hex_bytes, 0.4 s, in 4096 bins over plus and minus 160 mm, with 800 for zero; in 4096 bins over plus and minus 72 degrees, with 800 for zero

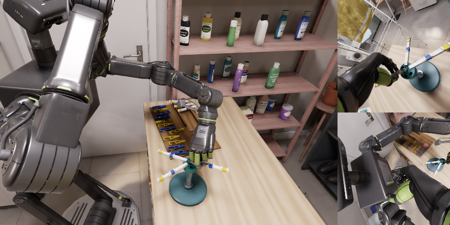R -247 231 541, -82 57 12, 51 60 62, 49, tips 15 15 124, 21 79 125, 4 79 125, -12 80 122, -27 82 110. L 117 573 503, 15 99 -6, 43 -1 90, 6, tips 15 -37 124, 24 -57 125, 6 -58 125, -10 -43 56, -22 -42 51. Base. Camera 759, 1 59 81, 100 -2 0

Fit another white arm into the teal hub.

7F97FC7FF8008008007BD8008008008008008008008008008008008008008008007EA7F884D7F6858834FFF800800800800800800800800800800800800800800800800800800
